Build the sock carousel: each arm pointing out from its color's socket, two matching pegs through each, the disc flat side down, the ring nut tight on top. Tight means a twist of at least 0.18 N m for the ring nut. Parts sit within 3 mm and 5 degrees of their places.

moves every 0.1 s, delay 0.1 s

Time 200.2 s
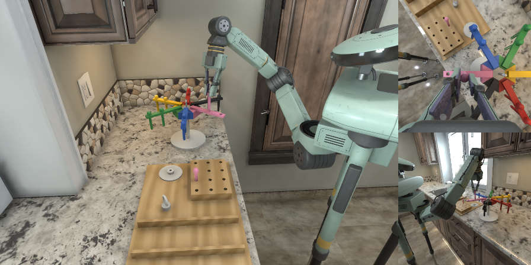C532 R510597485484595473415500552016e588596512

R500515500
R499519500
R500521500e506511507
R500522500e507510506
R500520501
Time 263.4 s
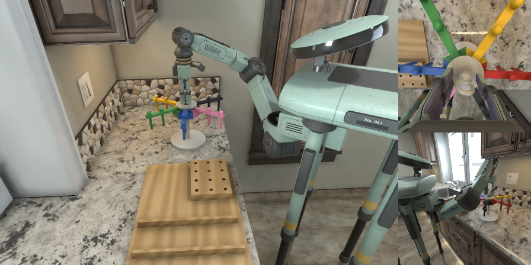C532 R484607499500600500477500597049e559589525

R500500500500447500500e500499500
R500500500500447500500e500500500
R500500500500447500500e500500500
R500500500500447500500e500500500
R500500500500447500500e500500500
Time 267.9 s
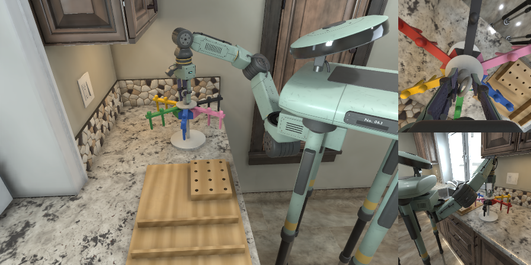C532 R484608499501600500560500420027e563584523

hold
R499499500500500500521
hold
hold
hold
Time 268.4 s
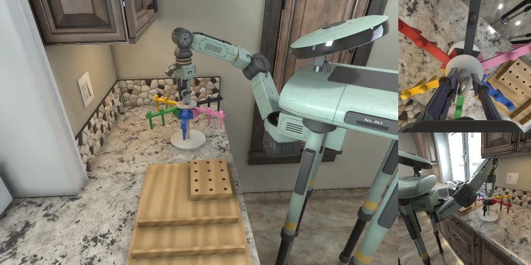C532 R484607499501600500560499420036e562584523

hold
hold
R500500500500496500500
R500500500500476500500
R500500500500456500500e489517509
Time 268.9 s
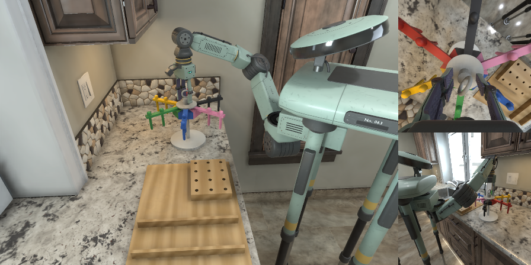C532 R484607499500600500565500424049e561586524

R500501501500447500500e493511505
R500501500500444500500e498503501
R500500500500444500500e500500500
R500500500500445500500e500499500
R500500500500444500500e500500500
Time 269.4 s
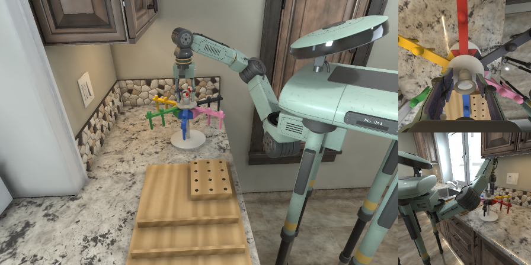C532 R484607499500600500599500513049e559589525

R500500500500444500500e500500500
R500500500500446500500e500500500
R500500500500444500500e500500500
R500500500500445500500e500500500
R500500500500444500500e500500500
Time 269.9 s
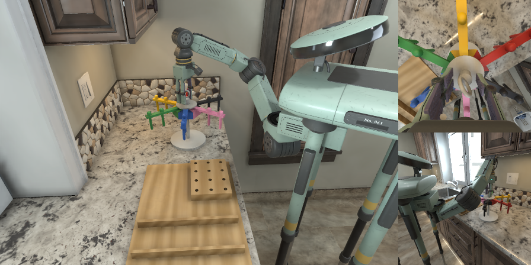C532 R484608499500600500537500593049e559589526

R500500500500445500500e500499500
R500500500500444500500e500499500
R500500500500445500500e500500500
R500500500500445500500e500500499
R500500500500444500500e500500499
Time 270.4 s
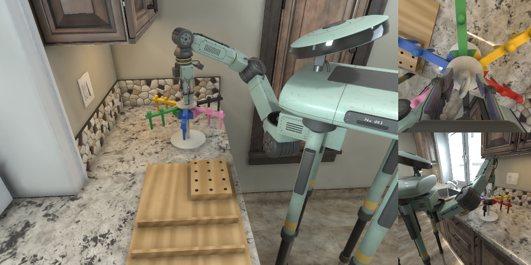C532 R484608499500600500440500580049e559589526

R500500500500444500500e500500500
R500500500500445500500e500500500
R500500500500444500500e500500500
R500500500500444500500e500500500
R500500500500445500500e500499500
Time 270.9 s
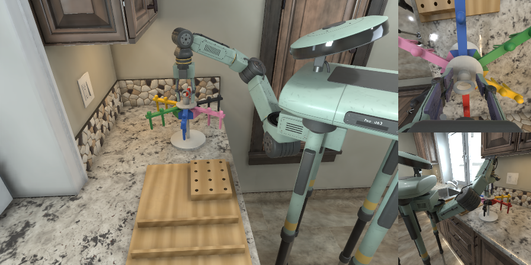C532 R484608499500600500401500487049e559589526

R500500500500445500500e501500500
R500500500500443500500e501500500
R500500500500445500500e500500500
R500500500500444500500e500500500
R500500500500444500500e500500500
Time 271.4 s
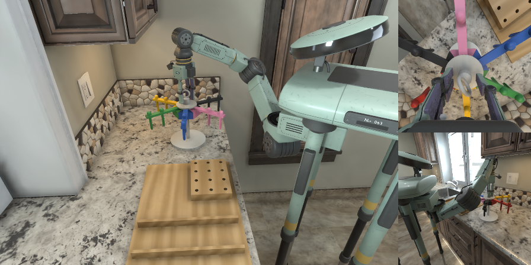C532 R484608499500600500460500408049e559589526

R500500500500448500500e501500500
R500500500500468500500
R500500500500489500500
R500500500500498500500
hold
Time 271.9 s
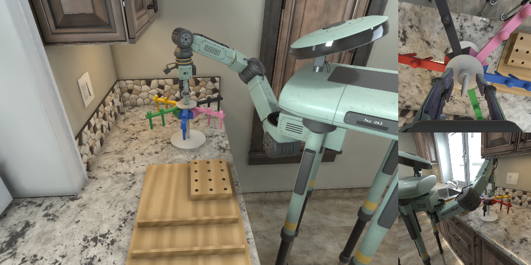C532 R484608499500600500520500402049e559590526

R500500500500500500472
hold
hold
hold
hold
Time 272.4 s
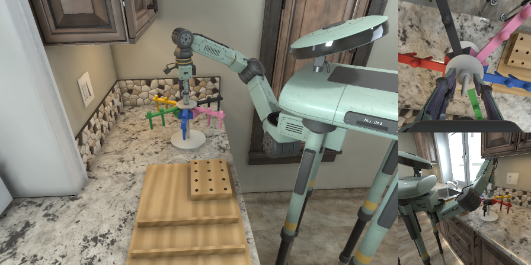C532 R484608499500600500520500402029e559590526

hold
hold
hold
R500500500500504500490
R500500500500523500500
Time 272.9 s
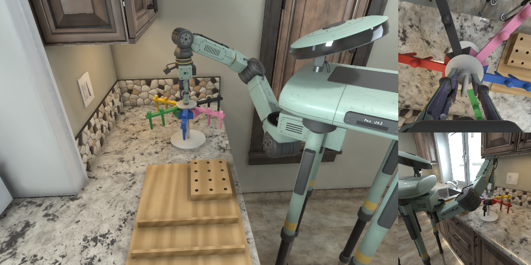C532 R484608499500600500518500402028e559589526

R500500500500542500500
R500500500500552500500e505493497
R500500500500553500500
R500500500500553500500e506492496
R500500500500554500500e504495497
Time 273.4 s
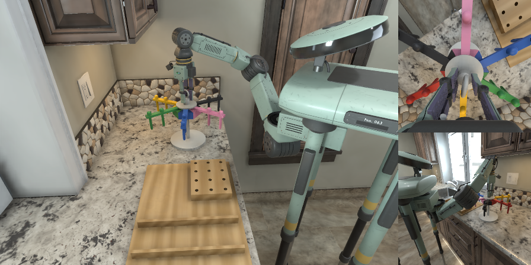C532 R484608499500600500434500425028e562585524

R500500500500553500500e501499499
R500500499500553500500e500500500
R500500499500553500500e499500500
R500500499500552500500e499500500
R500500499500552500500e499500500
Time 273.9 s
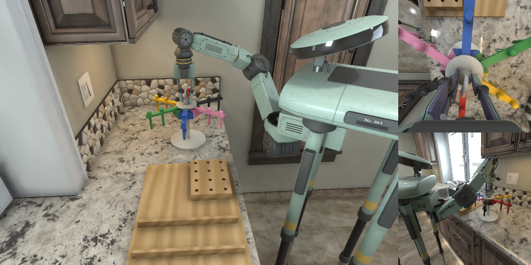C532 R484608499500600500401500515028e563585523

R499500499500553500500e499499500
R499500499500554500500e499499500
R499500499500554500500e499500499
R499500499500553500500e499500499
R499500499500554500500e499500500
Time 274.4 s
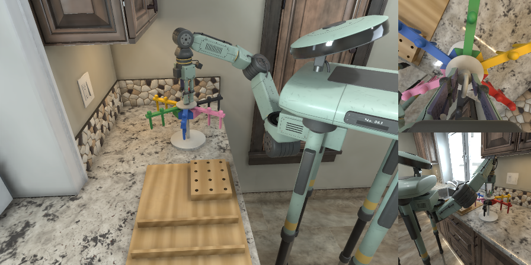C532 R485608499500600500459500591028e563585523

R499500499500554500500e499500500
R499500500500553500500e499500500
R499500500500553500500e499500500
R498499500500553500500e499500500
R498499500501553500500e499500499
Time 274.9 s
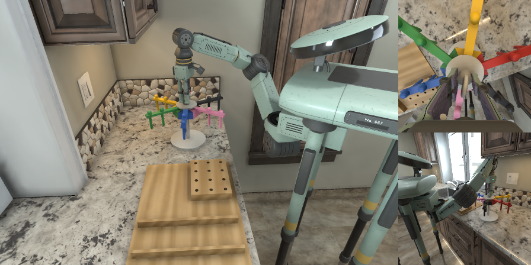C532 R485608499500600500555500584028e563585523

R499499500501553500500e499500499
R499499500501553500500e499500500
R499499500501553500500e499500500
R499499500501554500500e500499499
R499499501500553500500e500499499
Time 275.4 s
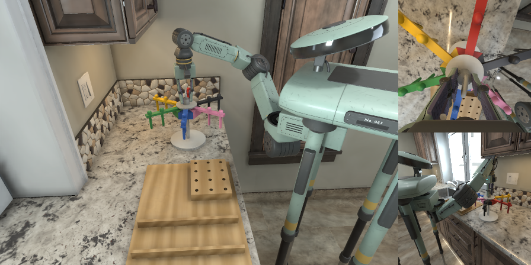C532 R484608499500600500600500500028e562585523

R499499501500555500500e500500500
R499499500500550501500e500500500
R499499500501533501500
hold
R499499500500503501500
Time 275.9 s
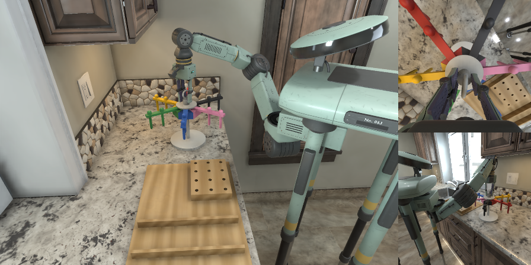C532 R484608499501600500578499438028e562584523

hold
R499499500500501501525
hold
hold
hold
hold
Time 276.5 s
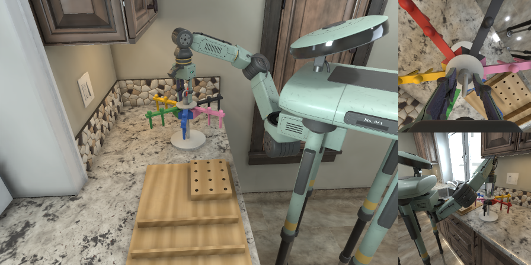C532 R484608499500600500578500437043e562584523

hold
hold
R500499500501500503500
R500497501502500506500
R500492501504500508500e510501503
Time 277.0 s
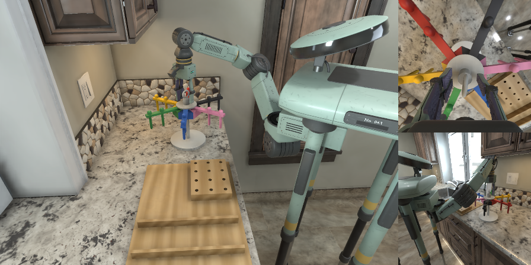C532 R484607499497600502578503437053e565584523

R501487499505500511500e512500503
R503481498506500513500e517498502
R506475497506500514500e519497501
R511470495506500515500e521497501
R514469494506500514500e520498500
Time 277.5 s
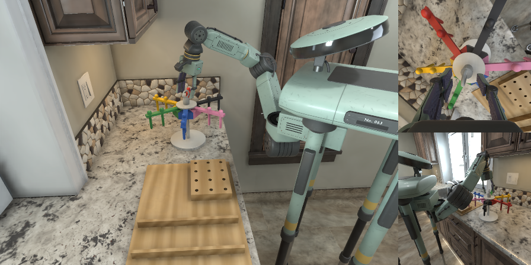C532 R486597498475596513574527439053e574583524

R515469494505500511500e512498499
R514472494503500506500e503498499
R510480496e496498499
R506488497e494499499
R502494499e496500499
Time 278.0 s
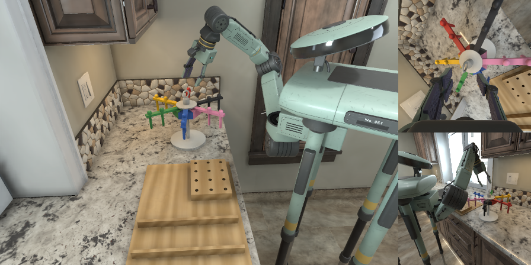C532 R493583495462591519569541441053e576582523

R500498500500500500500
R500500500
hold
hold
hold
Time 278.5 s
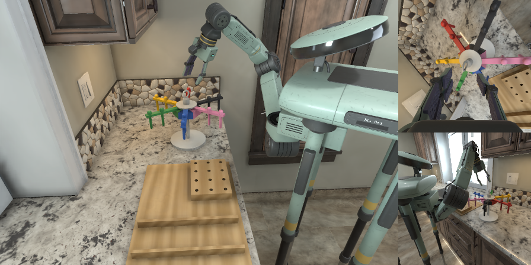C532 R493582494462591519569541441053e575582523

hold
hold
hold
hold
hold
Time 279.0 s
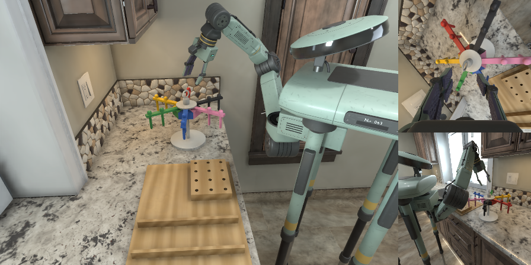C532 R493582494462591519569541441053e575582523

done
